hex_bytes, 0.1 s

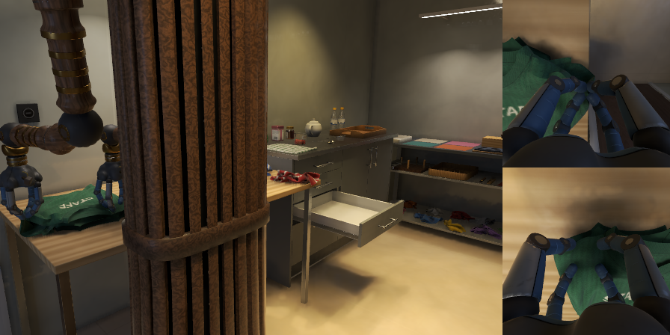R -548 465 1378, 0 100 0, -100 0 -1, 62, tips 0 -40 179, 41 0 179, 0 41 179, -41 0 179. L -796 438 1179, -1 100 0, 1 0 -100, 7, tips 0 14 174, 12 1 173, 0 -13 173, -13 0 173. Base. Camera 1319, 0 22 98, 100 0 0

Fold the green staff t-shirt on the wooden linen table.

7FC7FF822800800800AF1800800800800800800800800800800800800801801807800800800FFF800800800800800800800800800800800800800800800
